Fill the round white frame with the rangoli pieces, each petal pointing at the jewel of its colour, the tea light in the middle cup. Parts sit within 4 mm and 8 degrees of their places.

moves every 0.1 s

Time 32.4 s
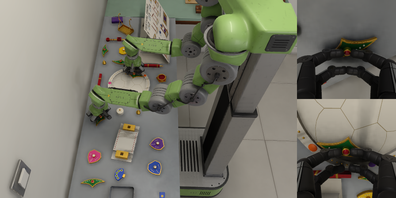C555 R477815515501600509400501502012t518486631i518513630m482511631r482489631e551741494 L432817442482597519426500432010t518514630i518488630m482494628r482506628e513732407

Rt500500499i500499499m500499499r500501499
Rt500501498i500495497m500497497r500503497
Rt500502498i500491496m500494496r500506496
hold
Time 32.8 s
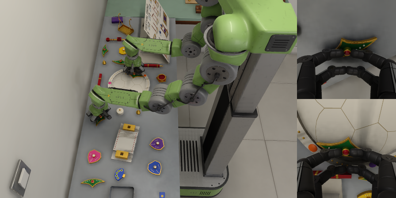C555 R477816515502600509400501502011t518486629i518513629m482507628r482493628e551741494 L432817442482597519426500432010t518514630i518488630m482494628r482506628e513732407

Rt500505499i500492498m500495498r500505498
Ri500492497m500495498
Rt500505498r500504498
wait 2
R501494500 L501493500500499500500
R501488500500501500500 L501485501500498500500
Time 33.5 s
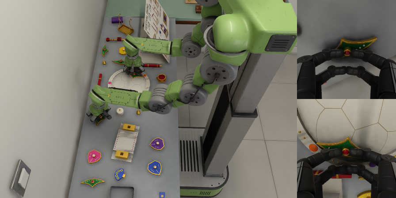C555 R478815515502600509400502502010t518487630i518512630m482506628r482494628e552741494 L432816442482597519427500432010t518514630i518488630m482494628r482506628e513733407

R501484503500505500500 L503478505500494500500
R503486506500509500500 L506476509500488500500
R504491507500508500500 L508479515500484499500
R503496506500506500500 L510483520499482499500
